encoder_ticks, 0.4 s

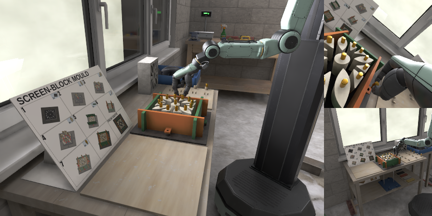R joints 38 1 88 -13 -53 21, 473 -328 94, 0 -1 -100, 59 -81 1, 2, tips 20 41 149, 21 70 150, 8 54 76, -13 52 67. Torso joints 817. Base. Camera 1216 416 466, -59 -71 -40, -77 63 2
2478,2062,3047,1902,1442,2282,2,20,41,149,21,70,150,8,54,76,-13,52,67,817,0,0,2048

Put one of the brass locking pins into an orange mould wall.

2478,2065,3013,1899,1475,2290,0,21,51,145,23,59,146,8,54,76,-13,52,67,817,0,0,2048
